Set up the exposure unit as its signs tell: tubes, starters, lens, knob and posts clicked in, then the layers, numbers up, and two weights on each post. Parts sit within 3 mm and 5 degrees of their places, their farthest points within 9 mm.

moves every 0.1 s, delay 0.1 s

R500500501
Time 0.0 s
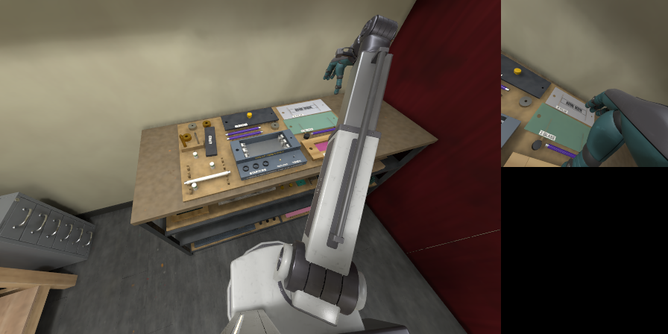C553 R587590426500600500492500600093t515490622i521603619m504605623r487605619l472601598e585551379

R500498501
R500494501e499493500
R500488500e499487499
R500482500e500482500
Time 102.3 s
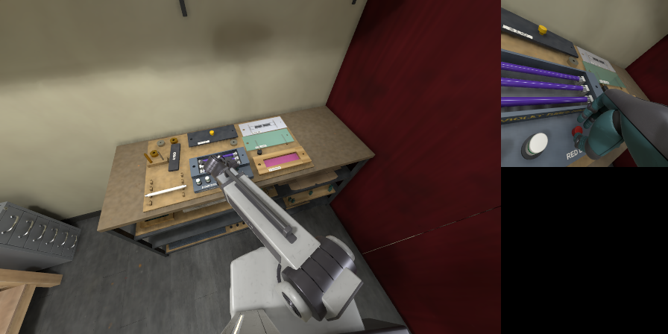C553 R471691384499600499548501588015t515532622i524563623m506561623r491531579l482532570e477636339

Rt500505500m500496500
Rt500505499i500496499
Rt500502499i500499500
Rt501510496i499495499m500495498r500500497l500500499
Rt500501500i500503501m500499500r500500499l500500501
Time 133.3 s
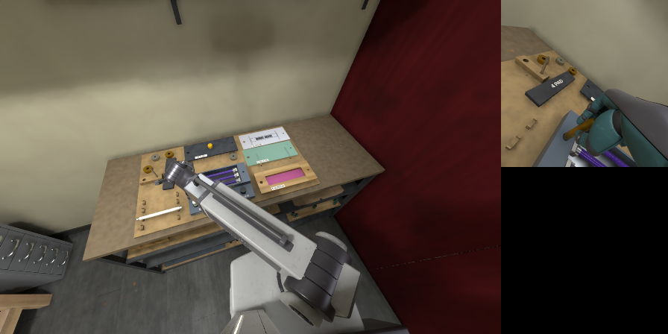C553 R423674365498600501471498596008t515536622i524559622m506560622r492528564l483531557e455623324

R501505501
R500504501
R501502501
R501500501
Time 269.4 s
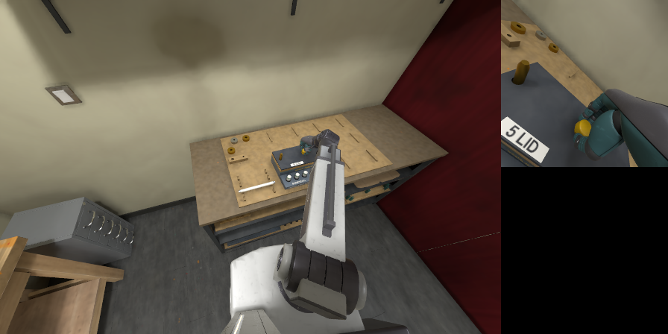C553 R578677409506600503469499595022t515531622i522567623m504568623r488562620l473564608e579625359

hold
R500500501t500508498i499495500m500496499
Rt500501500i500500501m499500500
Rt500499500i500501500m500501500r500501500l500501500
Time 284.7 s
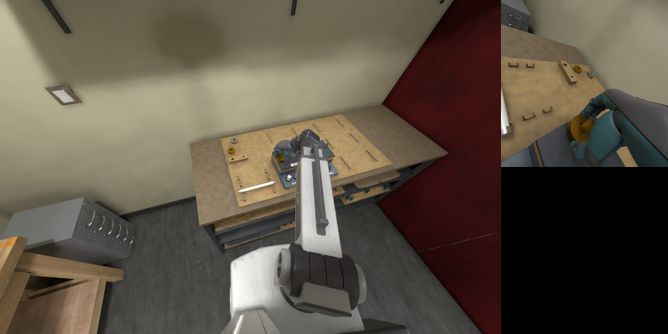C553 R544678399501600500427501568043t515518622i524575623m506575624r492528564l483531556e562625359

Rr499500500
Rt500499500i500501500m500501500r500500499
Rt500499500r500500499
Rt500495500i500505500m500505500r500500501l500500501
Rt500495500i500507501m500507500r500501505l500499505
Rt500497500r500501506l500500509
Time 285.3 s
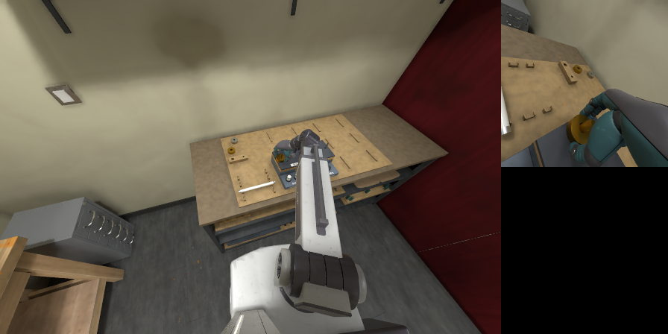C553 R544678399501600500427501568048t515515622i524578623m506578623r492528564l483531556e562625359

Ri500502500r499503507l500499508
R500497501m500501500r499502508l500501508
R500490501r499501507
R500483500l500502505
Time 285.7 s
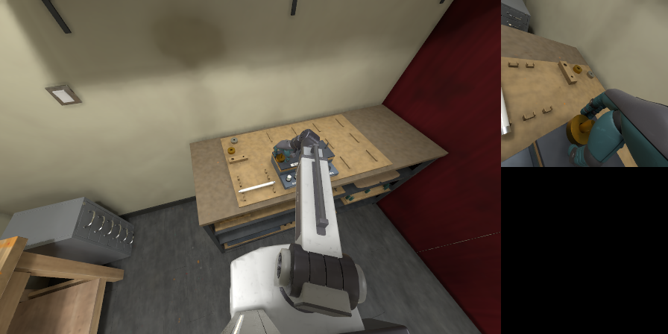C553 R544678399501600500427501568056t515512622i524583623m506584623r492531573l482530565e562625359

R500480500r500500502
R500480501
R500482501l500501502
R501488501
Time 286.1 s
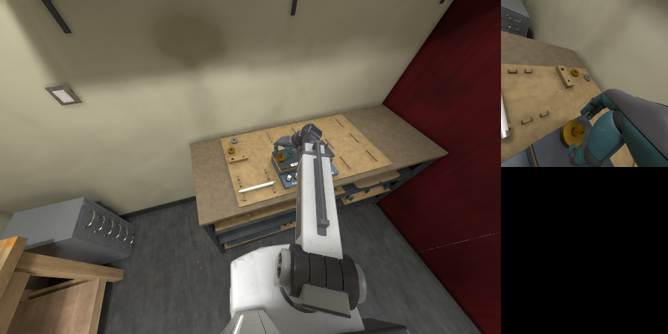C553 R544671399501600500427501568056t515512622i524583623m506584623r491531578l482532569e562618359

hold
R500499501
R500500501
hold
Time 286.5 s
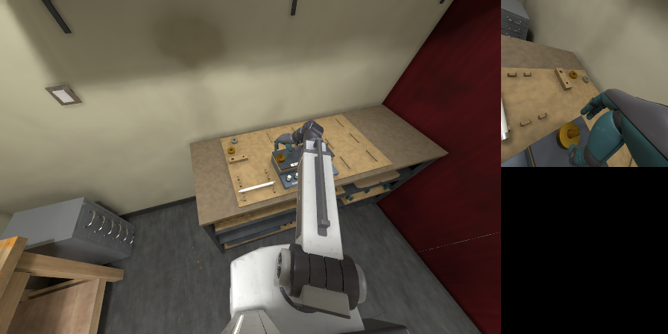C553 R544666399501600500427501568056t515512622i524583623m506584623r491531578l482532570e562616359

R499496501499502500500t500498500i500502500m500501500
R495487503499503500500
R485489508500505500500
R469503515500507501500
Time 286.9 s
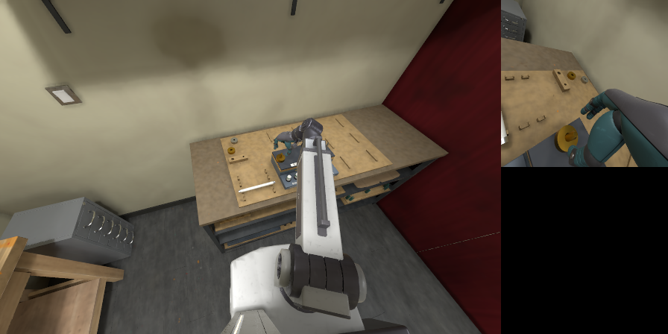C553 R542663400501600499429502570059t515510622i524584623m506584623r491531578l482532570e561614359

R458515520500509501500
R455520522500509500500
R455521522501509500500
R454521522501509500500
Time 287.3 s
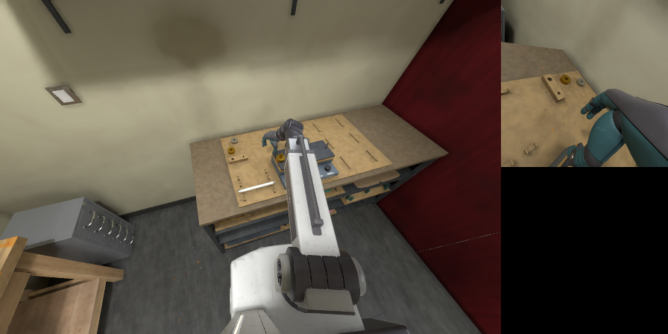C553 R525669408501600498439502579059t515510622i524585623m506584623r491531578l482532570e546617364

R455520521501509500500
R455521521501509500500
R455521522501509501500
R455521522500509501500
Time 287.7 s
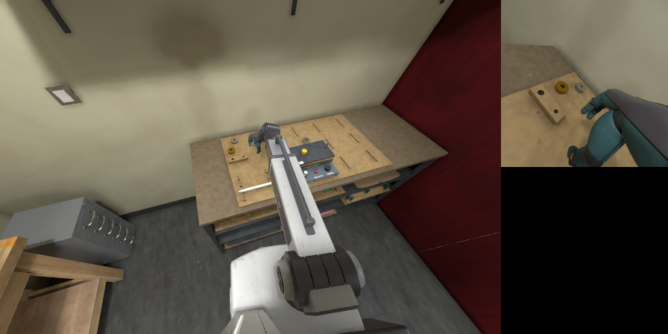C553 R505678417501600499450502587059t515510622i524585623m506584623r491531578l482532570e528624370

R455521522500509500500
R455521522501508500500
R455521522501508501500
R456520521501509501500
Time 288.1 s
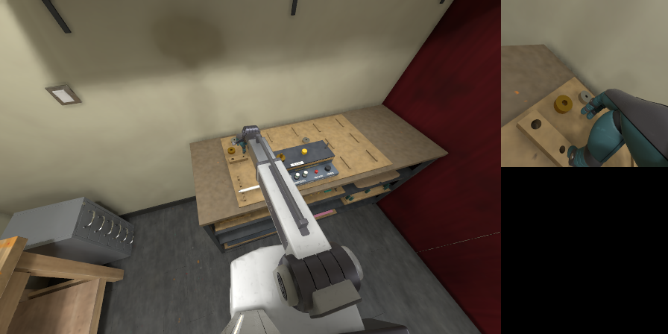C553 R485687426501600499461501592059t515510622i524585623m506584623r491531578l482532570e509632378

R462517518500508500500
R472513514500505500500
R484508508501503501500
R494503503
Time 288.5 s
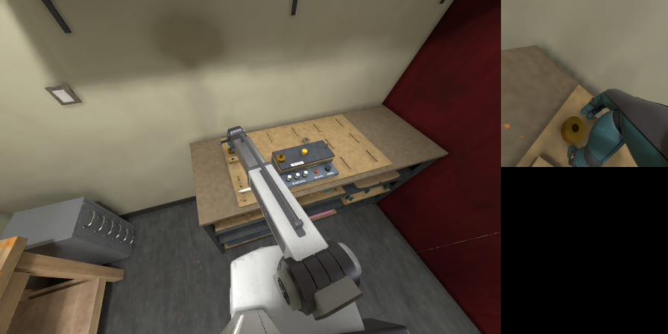C553 R470701438501600499471501596059t515510622i524585623m506584623r491531578l482532570e491646390

hold
R502500500500500500500
hold
R502504501
R504511503499500499500
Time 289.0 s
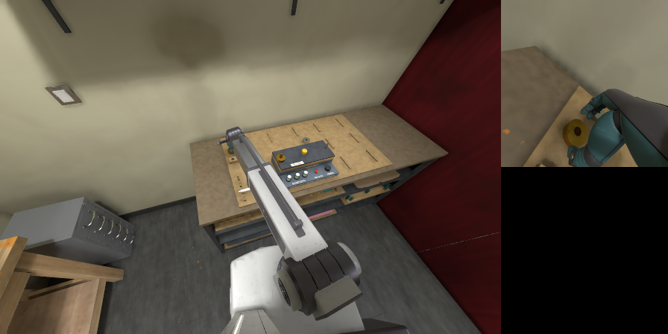C553 R470694433500600499472501596059t515510622i524585623m506584623r491531578l482532570e490640385

R504515503
R502514502
R501510500
hold
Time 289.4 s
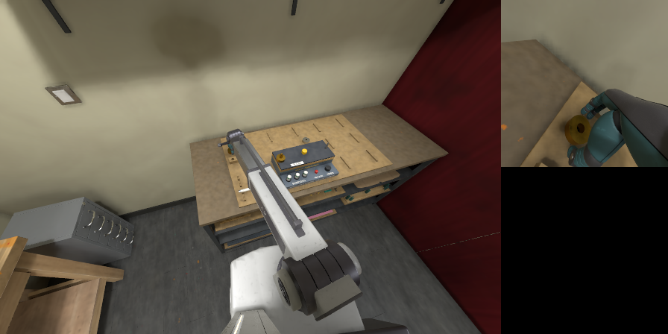C553 R470707439501600498472502596059t515510622i524585623m506584623r491531578l482532570e490651392

hold
hold
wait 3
R501499501
hold
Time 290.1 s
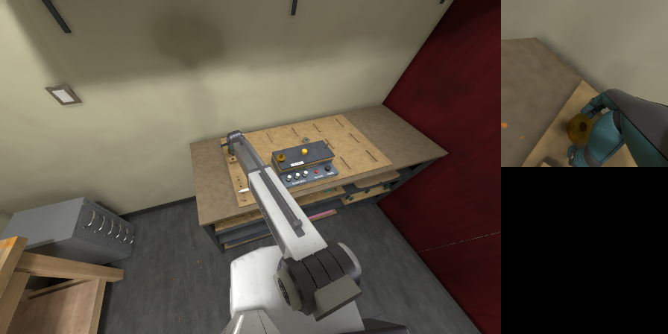C553 R471701434501600498472502596059t515510622i524585623m506584623r491531578l482532570e491645386

hold
R501500500
Rt500502500i500499500m500498500
Rt500506500i500495500m500494500
Rt500509500i500492500m500491500
Rt500511500i500490500m500489500
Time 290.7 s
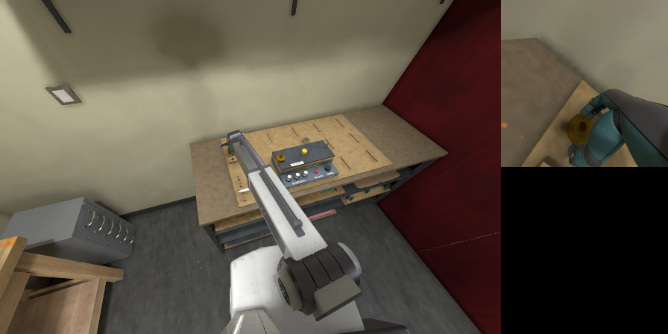C553 R471701434501600498472502596056t515512622i524583623m506583623r491531578l482532570e491645386

Ri500491500m500494500
Rt500496500i500499500m500498499
Rt500502499i499498500m500496498r500500499l501500499
Rt501510497i499495499m500492497r500499496l501499496
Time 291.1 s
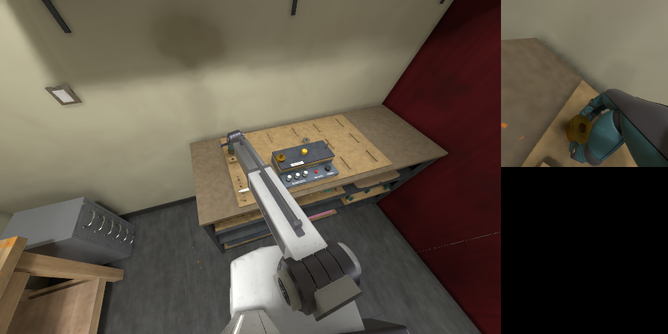C553 R471701434501600498472502596045t515516623i524576623m506576623r491531578l482532570e491645386

Rt501517496i499492499m500491498l502499496
Rr500499496l502499496
Rt501518496i499490499m500489498r500499496l502500496
Rr500499496l501499496
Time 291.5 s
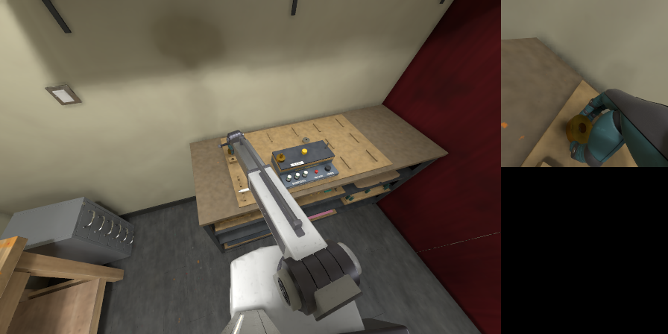C553 R470708439501600498472502596042t515518622i524575623m506574623r492530574l483531566e490652391

Rr500499496l501499496
R501498501r500499496l500499496
R501491501r500499496
R503483499500499500500
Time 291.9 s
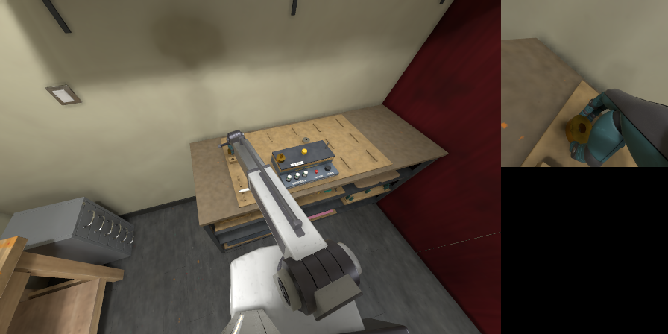C553 R470708439501600498472502596042t515517622i524574623m506574623r492529570l483530560e490652391

R512476495500496500500r500499496l501500498
R523471490500494500500
R535472485500493500500
R542477482500492500500r500500497l500501499
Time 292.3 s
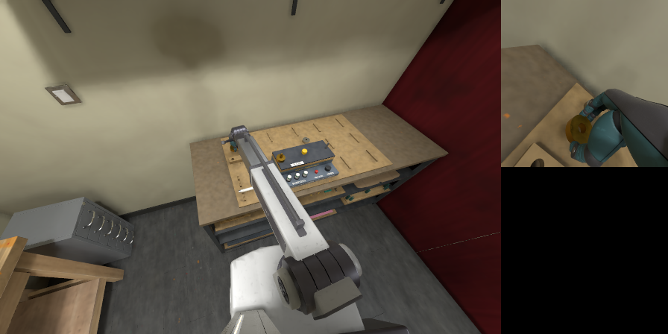C553 R477697436501600499466502594042t515517622i524574623m506574623r492528567l484530558e495644389

R545480481500492500500
R545480480500492500500
R545479480499492500500
R544480481499492500500
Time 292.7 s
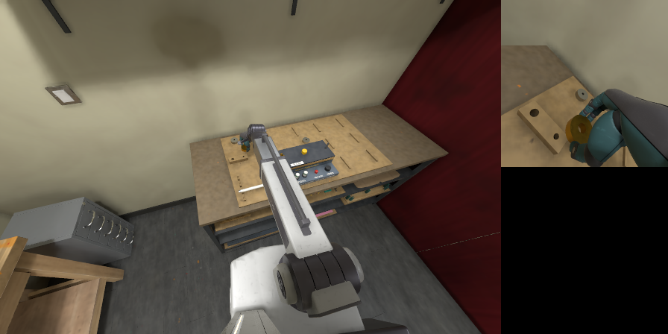C553 R496688427501600500455501589042t515517622i524574623m506574623r492528565l483531556e514636381

R544480481499492500500
R545479481499492500500
R545480481500492500500
R545480481500492500500
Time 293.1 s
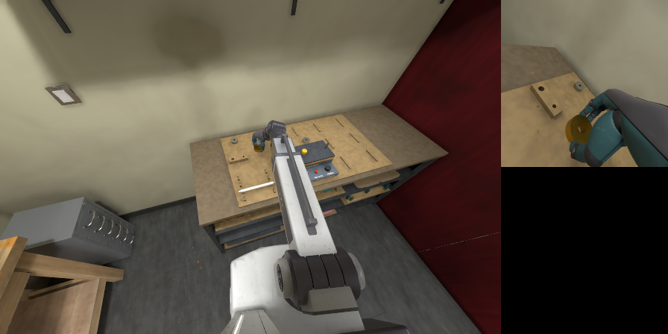C553 R515672413501600499444501583042t515517622i524574623m506574623r492528565l483531556e533622369

R544480480499492499500
R544480481499492499500
R544481481499492500500
R541484483499492500500
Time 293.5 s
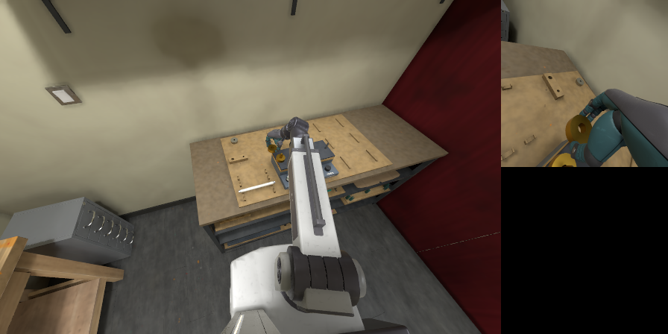C553 R534664405501600500434501575042t515517622i524574623m506574623r492528565l483531556e550615362

R529496488499493500500
R517507494499495499500
R507508499
hold
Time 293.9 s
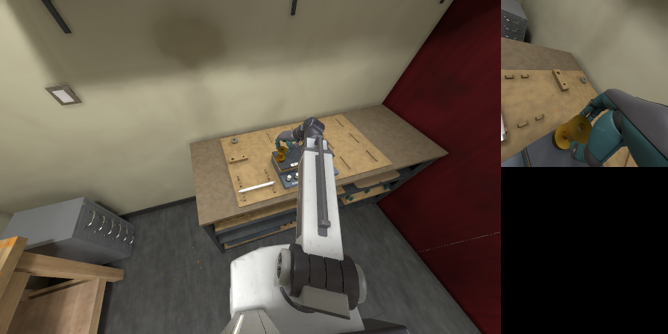C553 R545663400501600500428501569042t515517622i524574623m506574623r492528565l483531556e562613359

R500500501
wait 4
R500500501
hold
hold
hold
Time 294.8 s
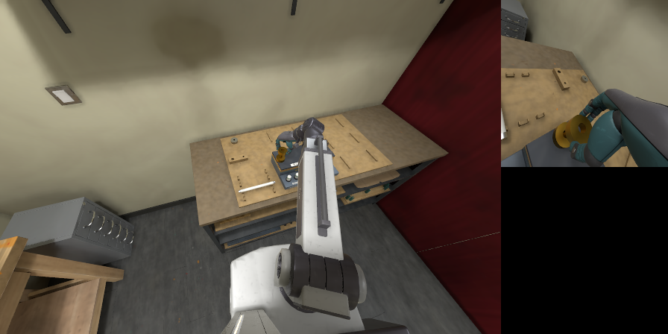C553 R545664400502600499427502569042t515517622i524574623m506574623r492528565l483531556e562613360

R499500499
R499501499501499501500
R499502499
R499502499
R499505500501500500500
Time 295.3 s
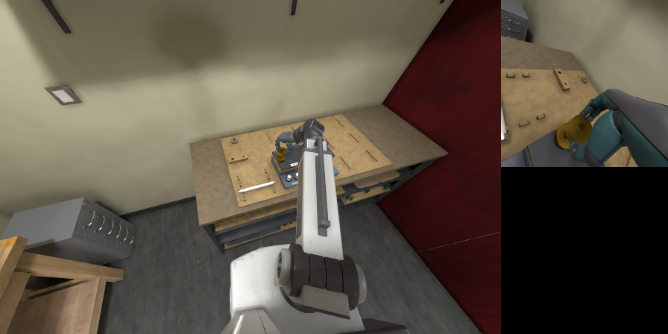C553 R545664399501600500427501568042t515517622i524574623m506574623r492528565l483531556e562614359

R500508501
R501509501
R501509500
R500505500
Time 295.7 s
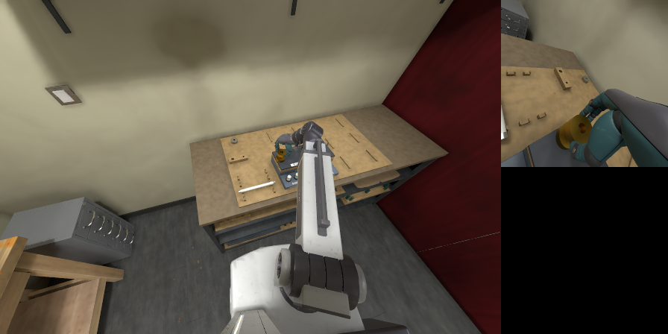C553 R544668399501600501427500568042t515517622i524574623m506574623r492528565l483531556e562617358

R500501501t500518496i500491499r500501498
hold
hold
R500504500
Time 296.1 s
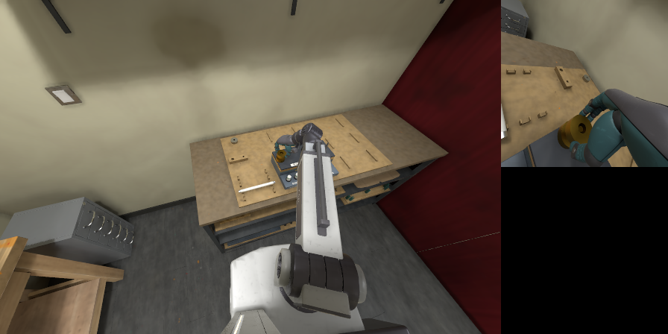C553 R544669399501600501427500568042t515517622i524574623m506574623r492528564l483531556e562618358

R500509500499500500500
R500510501
R500508501
R500504501
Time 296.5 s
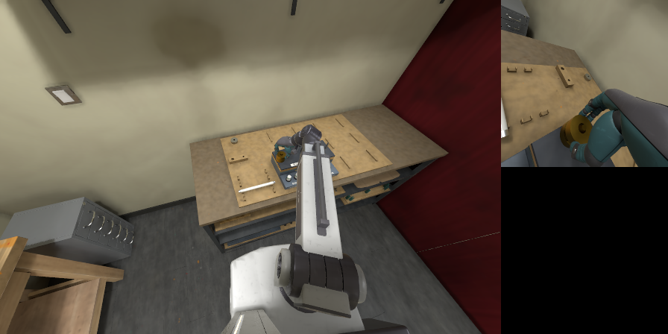C553 R544672399501600500427501568042t514517622i525574623m506574623r492529564l483531556e562621359

hold
hold
R501500500t501514497i499494499m500492498
Rt500505500i500498500m500497500r500500499
Rt500499500i500501500m500501500r500500501
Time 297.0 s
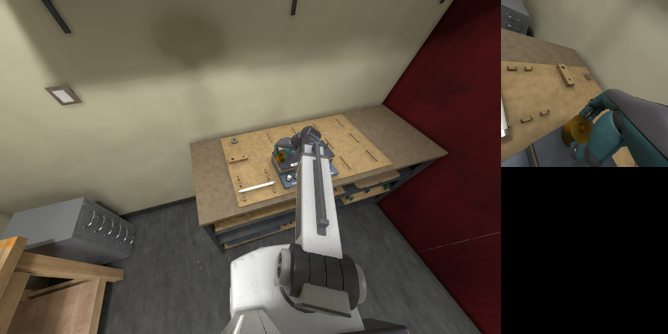C553 R544673399501600500427501568042t514517622i525574623m506574623r492529564l483531556e562622359

R500500501r499500500
Rt500499500i500501500m500501500r500500499
Rt500499500i500501500r500500499
Rt500497500i500503500m500503500
Rt500494500i500507500m500508500r500500503l500499503
Rt500495500i499507500m500508499l499500505
Rt500498500m500505499r499502509l499501510
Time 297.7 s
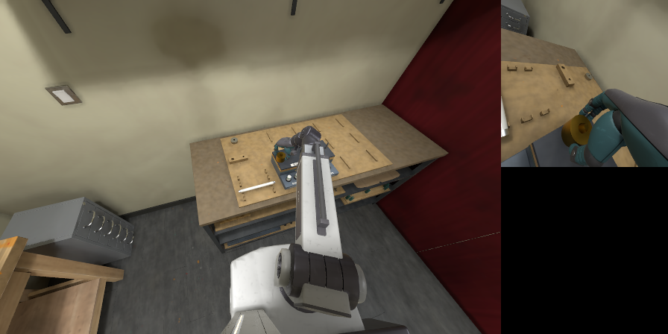C553 R544673399501600500427501568051t514513622i525578623m506578624r492528565l483531557e562622359

R500499501t500502500l499501507
R500493501r499501505
R500486500r500501503l500501502
R500484500r500501503l500501502
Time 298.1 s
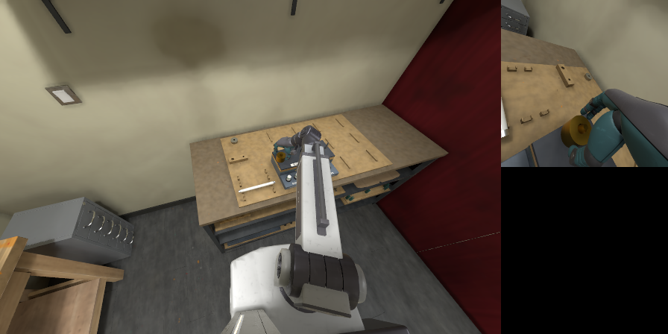C553 R544672399501600500427501568057t514512622i524583623m506583623r492530574l482531565e562621359

R500486501r500501503l500501502
R500491501r500501503l500500504
hold
hold
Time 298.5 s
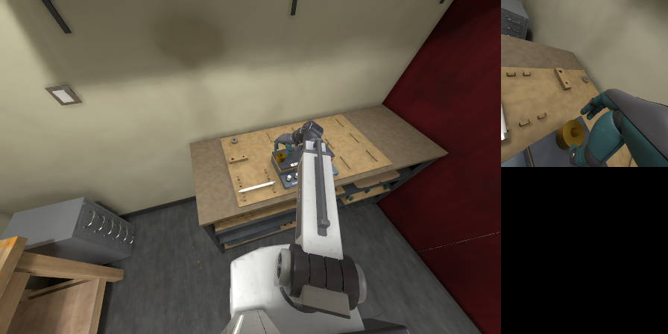C553 R544666399501600500427501568056t514512622i524583623m506583623r492531577l482532568e562616359

hold
R498491503500501500500t501498500i500502500m500502500
R493484507500503500500
R480493517500506500500
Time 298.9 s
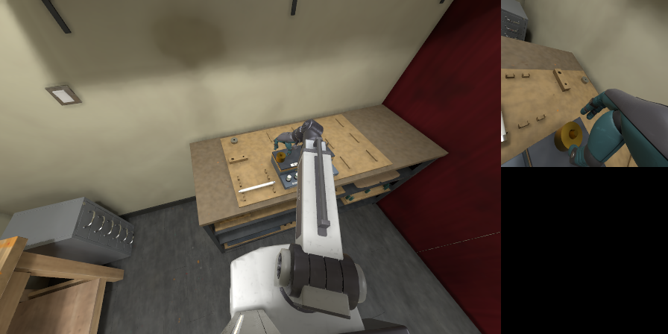C553 R543664400501600500428501569057t515512622i524584623m506584623r492531578l482532570e561615359

R468507527500507500500t500499500
R462514532500508500500
R461516533500508501500
R460516533500508501500
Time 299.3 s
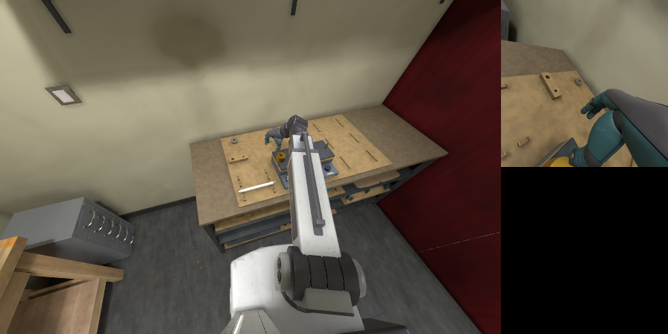C553 R532665409501600500434501576060t515510622i524585623m506585623r492531578l482532570e550615366

R461517533501508500500
R461517533501508500500
R460517533501508501500
R460517533501508501500
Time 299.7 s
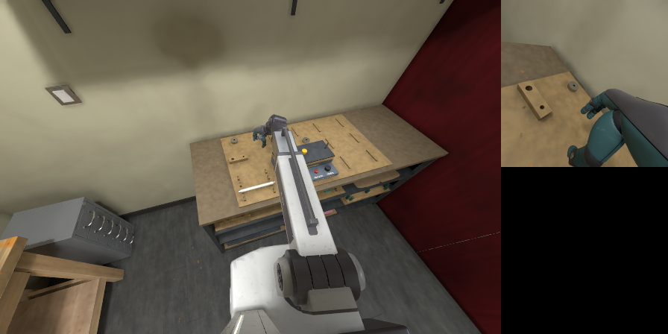C553 R512673425501600499445501584060t515510622i524585623m506585623r492531578l482532570e534621378

R461516533501507500500
R460516533500508500500
R461517533500508501500
R461517533501508501500
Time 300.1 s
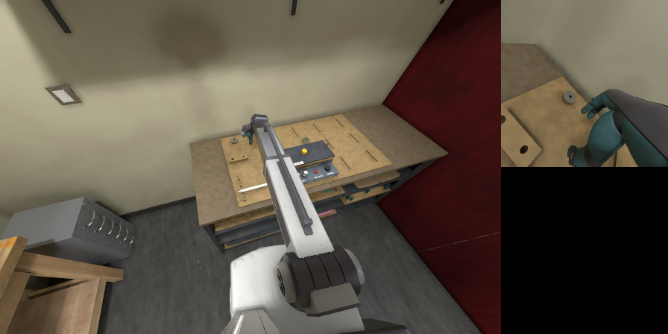C553 R495681439501600499455502589060t515510622i524585623m506585623r492531578l482532570e517627390

R461517533501508500500
R461517532500508500500
R465518530500507501500
R477519520501506501500
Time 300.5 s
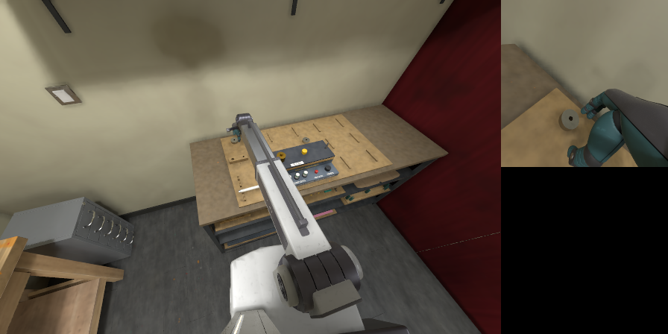C553 R480694456501600498465502594060t515510622i524585623m506585623r492531578l482532570e499640408

R489519511501505500500
R496512503
hold
hold
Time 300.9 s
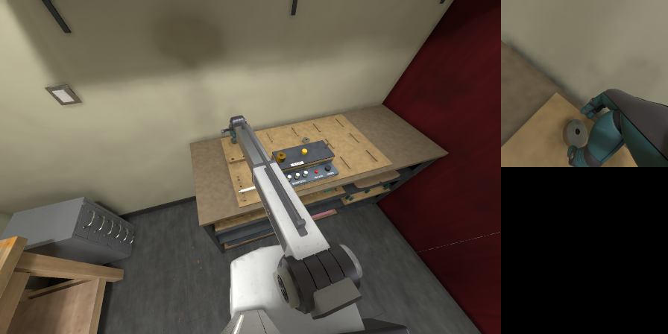C553 R472701462500600499472501596060t515510622i524585623m506585623r492531578l482532570e491647413

hold
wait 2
R502499501
hold
hold
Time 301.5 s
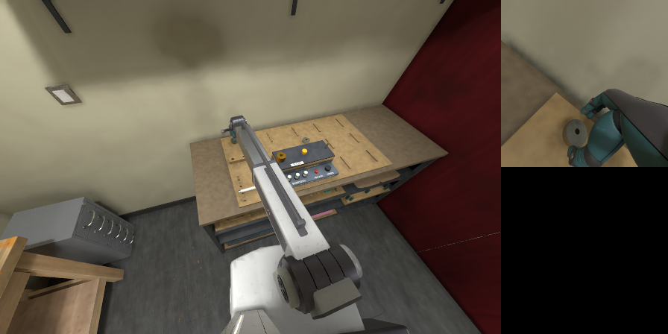C553 R473701462500600499472501596060t515510622i524585623m506585623r492531578l482532570e492647413

R501500500
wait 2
R503508501
R504516502
R503517502
R501513501
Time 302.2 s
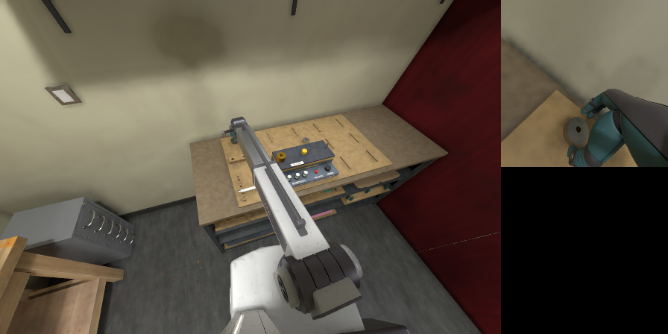C553 R474697457500600499471501596060t515510622i524585623m506585623r492531578l482532570e493643408

R501506500
hold
R501500500
hold
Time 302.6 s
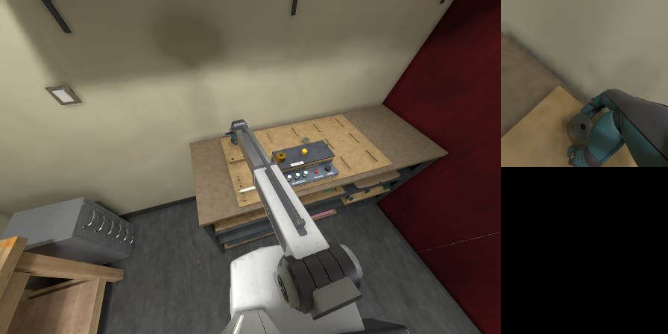C553 R474708462500600499472501596060t515510622i524585623m506585623r492531578l482532570e492653414

Rt500502500m500498500
Rt500506500i500496500m500495500
Rt500509500i500493500m500491500
Rt500511500i500490500m500489500
Ri500490500m500495500
Rt500499500i500495500m500499500
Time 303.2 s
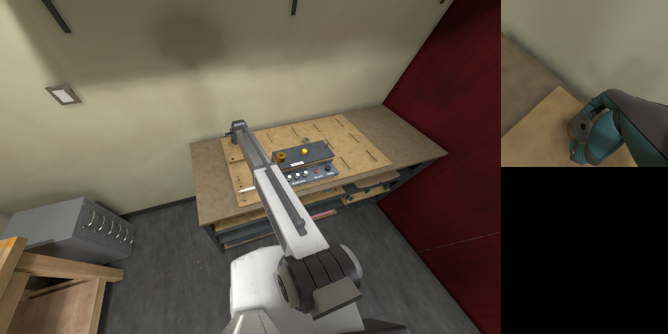C553 R474708462500600499472501596045t515518622i524579623m506578623r492531578l482532570e492653414

Rt500501499i499501500m500497499r500499498l501500500
Rt501509497i499498499m500493498r500499496l501500497
Rt502515496i499496499m500491497l502499496
Rt501514497i499494500m500492498r500499496
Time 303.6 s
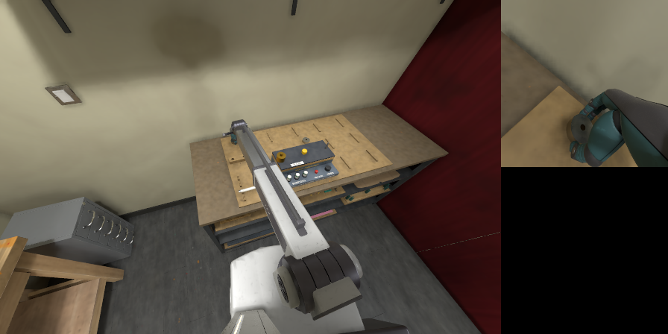C553 R474708462500600499472501596044t515518622i524577623m506576623r492531577l482532569e492653414

Rt501517496i499490499m500488498r500499496l502500496
Rr500499496l501499496
Rt500517496m500488498r500499496
R501498500t500518496r500499496l501499496
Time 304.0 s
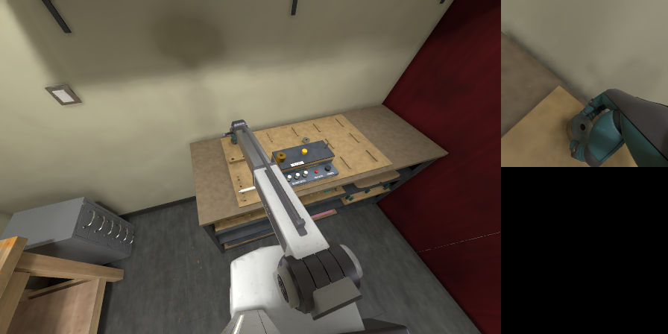C553 R474708462500600499472501596042t516519622i523576623m506575623r492530573l483531564e492653414

R501491500
R503482500r500499496l501500497
R515477497r500499496
R529475493
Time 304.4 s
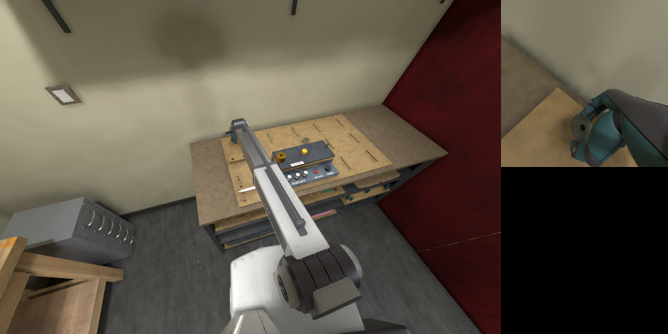C553 R474706462500600499472501596042t515518622i524575623m506575623r492529570l484530560e493650413

R541479490r500500496l500501499
R548483488
R551487487
R552488488
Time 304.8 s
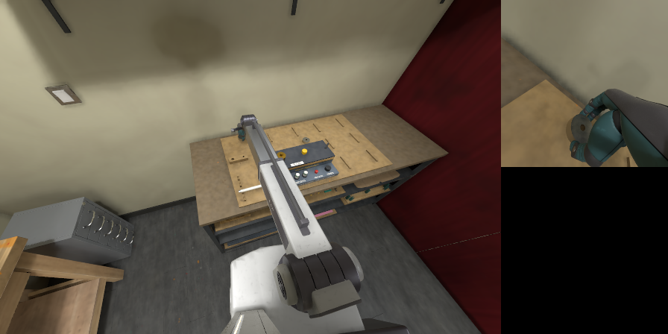C553 R490696458500600499472501596042t515518622i524575623m506575623r492528566l484531557e507642409

R551488488r499500497l500500499
R551487488
R551487488
R551487488
